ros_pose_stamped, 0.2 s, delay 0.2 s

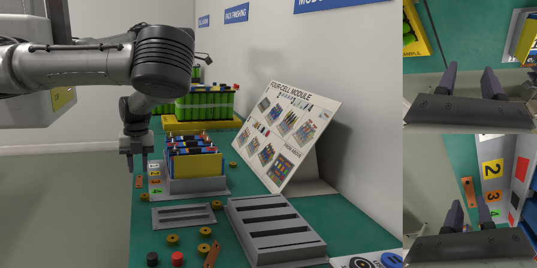R 304 -113 802, 0 0 -100, 100 2 0, 28. L 460 199 989, 0 0 -100, -20 -98 0, 46. Base. Camera 367 -904 1164, 15 94 -32, 99 -15 2
right_pose: {position: {x: 0.3036, y: -0.1129, z: 0.8018}, orientation: {x: 0.698, y: 0.716, z: 0.000, w: 0.002}}
right_gripper: {position: 0.0280}
left_pose: {position: {x: 0.4599, y: 0.1995, z: 0.9891}, orientation: {x: -0.995, y: 0.101, z: -0.002, w: 0.000}}
left_gripper: {position: 0.0459}
base: {forward: 0.0000, left: 0.0000, turn_left: 0.000}

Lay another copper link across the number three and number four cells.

right_pose: {position: {x: 0.3040, y: -0.1133, z: 0.7760}, orientation: {x: 0.701, y: 0.713, z: 0.001, w: -0.002}}
left_pose: {position: {x: 0.4599, y: 0.1993, z: 0.9892}, orientation: {x: -0.995, y: 0.101, z: -0.002, w: 0.000}}
base: {forward: -0.0001, left: 0.0000, turn_left: 0.000}
